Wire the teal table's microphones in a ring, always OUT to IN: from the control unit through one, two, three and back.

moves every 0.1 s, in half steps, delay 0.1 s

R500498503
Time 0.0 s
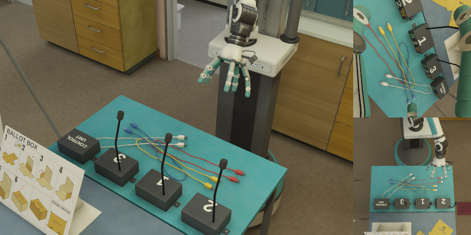C539 R539718567470583452409490540158t500410647i585472647m553573647r447573647l415472647e572622687

B500495500
R497498502 B498482500
B497467500
B496456500
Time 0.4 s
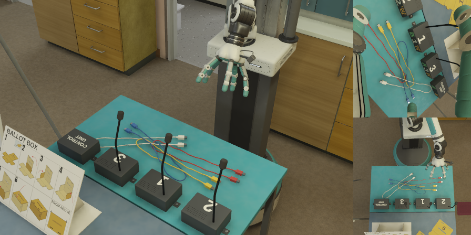C539 R536719569470583452409490540158t500410647i585472647m553573647r447573647l415472647e569622689

B496453500
B496458500
B497471500
B499488500
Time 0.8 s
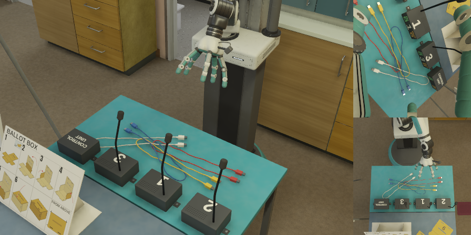C539 R519718583471583452409491540158t500410647i585472647m553573647r447573647l415472647e554622701

hold
hold
hold
hold
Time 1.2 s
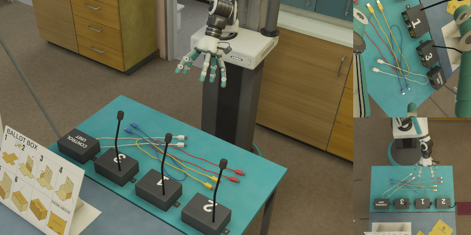C539 R520719582470583452409490540158t500410647i585472647m553573647r447573647l415472647e552622703

hold
hold
hold
hold
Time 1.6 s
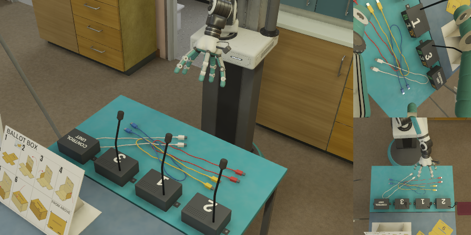C539 R519718583470583452409490540158t500410647i585472647m553573647r447573647l415472647e552622703

R491500504495504494500t500503500i497501500m498498500r502498500l503501500
R481502504489510486500t500506500i494502500m496495500r504495500l506502500
R469506506483518478500t500509500i491503500m495493500r505493500l509503500
R461510504477524472500t500510500i491503500m494492500r506492500l509503500
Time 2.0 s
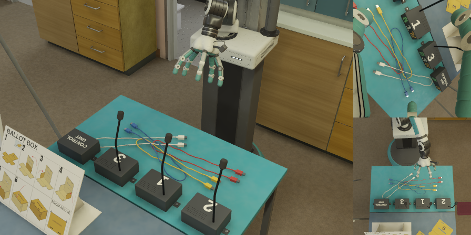C539 R517719583474582449411499545154t500415647i580474647m550569647r450569647l420474647e552622704

R453512500471530472500t500509500i490503500m494491500r506491500l510503500
R448514501470534473500t500507500i490503500m494491500r506491500l510503500
R441518501468538477500t500505500i490503500m494491500r506491500l510503500
R432522503467544479500t500505500i490504500m494491500r506491500l510504500
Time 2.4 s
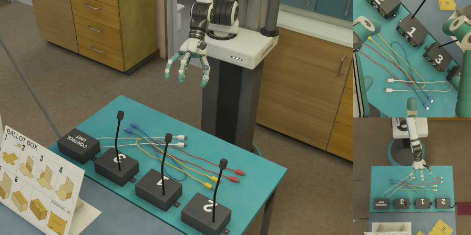C539 R505723582476573436429532563126t500427647i567478647m541557647r459557647l433478647e552622702

R434522505471544484500t500506500i490504500m494491500r506491500l510504500
R445522506480536490500t500508500i490504500m493491500r507491500l510504500
R453522507486530495500t500508500i489503500m493491500r507491500l511503500
R454522509490530497500t500509500i489503500m493491500r507491500l511503500
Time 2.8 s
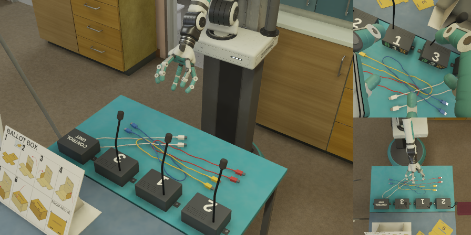C539 R494727583465565433450548572105t500435647i556482647m534547647r466547647l444482647e550622697

R448528511492534499500t500509500i489503500m493491500r507491500l511503500
R438538511493542500500t500509500i489504500m493491500r507491500l511504500
R431548514496550501500t500509500i489504500m493491500r507491500l511504500
R424560519502556503500t500509500i489504500m493490500r507490500l511504500
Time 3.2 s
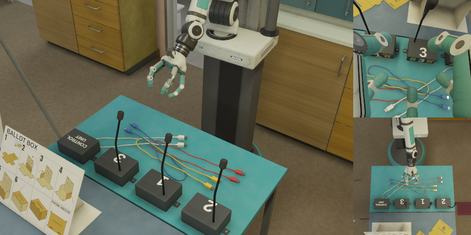C539 R481734585447562442473553580080t500446647i543486647m526536647r474536647l457486647e546623689

R421570521508560504500t500510500i489503500m496494500r504494500l511503500
R424578525514562505500t500511499i494502499m497495499r503495499l506502499
R429582528518562504500t500511499i496501499m497496499r503496499l504501499
R433584530520564500500t500511500
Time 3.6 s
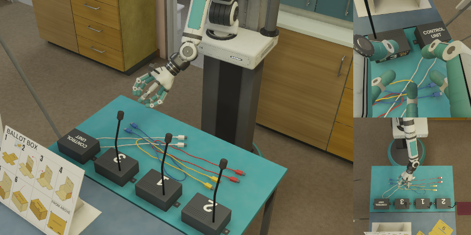C539 R463750591427563476510546588058t500459647i532490647m521528647r479528647l468490647e537630668

R437586529520566497500t500503499i493502498m496495498r504495498l507502498
R443588530520566493500t500500501i500500501m500500501r500500501l500500501
R450584527516562491500t500502501i500500501m500500501r500500501l499500501
R459572525513554490500t500505498i495502498m497496498r503496498l505502498
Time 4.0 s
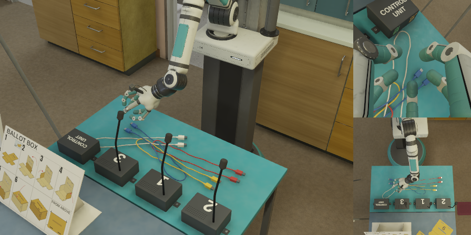C539 R450769599429566522554532578050t500464647i529491646m518525646r482525646l471490646e525647646

R470556520507544490500t500503500i501500500m501500500r499500500l499500500
R481538514504532492500t500501500m501501500r499501500
R487522510502520493500
R495508506
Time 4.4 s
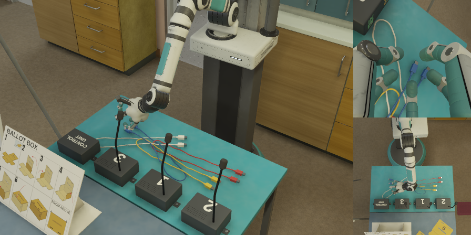C539 R445781603444569546577523560047t500468647i529491646m518525646r482525646l470491646e515663636

hold
R501498502
hold
hold
R498498501
